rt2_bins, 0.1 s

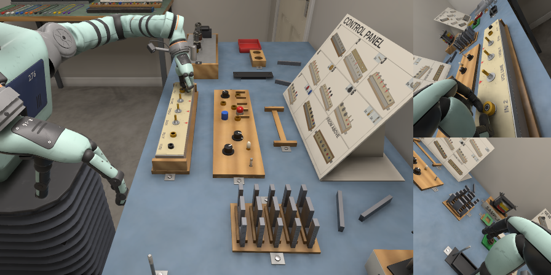R 401 -327 195, -1 0 -100, 100 0 -1, 81, tips 13 -10 103, 18 89 104, 3 90 105. L 480 256 39, 0 -1 -100, -52 85 0, 0, tips 14 -32 89, 15 -49 91, 5 -38 53. Base. Camera 563 -573 457, -2 81 -59, 100 1 -1

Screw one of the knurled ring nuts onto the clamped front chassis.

0 128 128 128 128 128 128 0 128 128 128 128 128 128 128 128 128 128 128 128 128 128 124 255 128 127 128 128 129 128 128 128 128 128 128 128
